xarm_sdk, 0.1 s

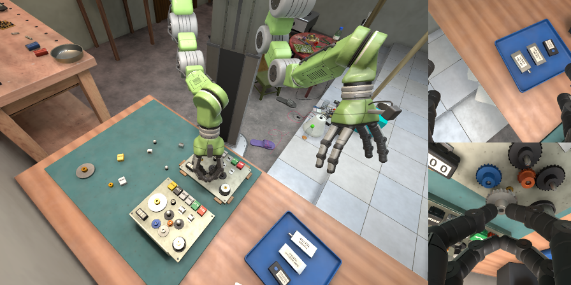R 583 131 919, 39 17 -91, -41 91 -1, 7, tips 19 -9 145, 18 14 145, -18 5 143, -18 -5 143. L 509 470 1120, 53 36 -77, 56 -83 0, 126, tips 18 74 147, 18 -74 147, -18 -74 147, -18 74 147. Base. Camera 886 219 1518, -58 -16 -80, -35 93 8
right.set_servo_cartesian([583.4, 130.6, 918.5, -179.4, 24.8, -155.3])
right.set_gripper_position(45)
right.move_thumb(18.7, -9.1, 145.5)
right.move_index(18.4, 13.6, 145.3)
right.move_middle(-18.4, 5.3, 143.2)
right.move_ring(-18.4, -5.3, 143.3)
left.set_servo_cartesian([508.7, 469.5, 1120.1, 180.0, -39.9, 34.4])
left.set_gripper_position(850)
left.move_thumb(18.4, 74.0, 146.6)
left.move_index(18.4, -74.1, 146.5)
left.move_middle(-18.4, -74.1, 146.5)
left.move_ring(-18.4, 74.1, 146.5)
base.move(0.0, 0.0, 0.0)

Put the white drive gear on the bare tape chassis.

right.set_servo_cartesian([583.2, 144.8, 908.6, -179.9, 24.9, -157.5])
right.set_gripper_position(0)
right.move_thumb(18.7, 5.4, 138.4)
right.move_index(18.4, -7.3, 135.9)
right.move_middle(-18.4, -10.3, 134.4)
right.move_ring(-18.4, 10.7, 134.5)
left.set_servo_cartesian([508.6, 469.6, 1120.1, 179.9, -39.9, 34.4])
base.move(0.2, 0.1, 0.0)
